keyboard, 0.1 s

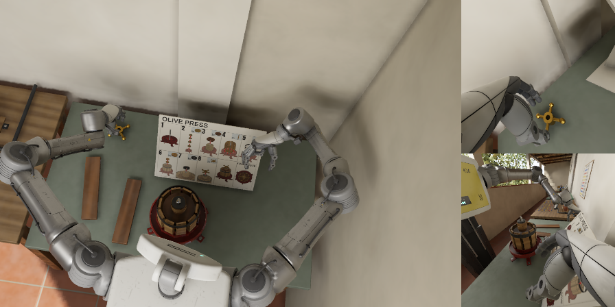R 275 1504 665, -8 80 -59, -99 0 13, 72, tips 11 7 134, 26 94 135, 7 95 135, -11 43 71. L -285 1651 885, 1 100 -2, -31 -2 -95, 60, tips 12 -13 134, 26 -89 136, 7 -89 135, -11 -43 71. Base. Camera 1769, 10 90 43, 99 -11 0

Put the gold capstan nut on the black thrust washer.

L> a1 f16 w8 q2
